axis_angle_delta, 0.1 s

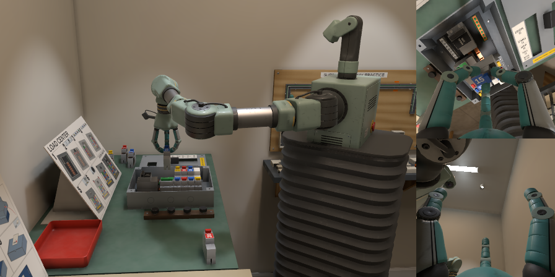R 205 -203 345, -1 15 99, 90 -43 7, 142, tips 0 -82 147, 71 41 147, -71 41 147. L 577 310 181, 9 -12 -99, 61 -78 15, 23, tips 0 19 145, 17 -9 146, -17 -9 145. Base. Camera -259 1302 604, 52 -80 -29, -84 -55 1

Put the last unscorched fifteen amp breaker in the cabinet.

right position: 0.0 -0.1 0.0; rotation: -0.89 -0.44 0.11 0.1; thumb: 0.0 0.0 0.0; index: 0.0 0.0 0.0; middle: 0.0 0.0 0.0
left position: 1.2 -2.6 -4.9; rotation: -0.34 -0.81 -0.48 1.0; gripper: 0.8; thumb: 0.0 -1.1 -0.5; index: -1.7 0.9 -0.9; middle: 1.7 0.8 -0.9
base: 0.0 0.0 0.0
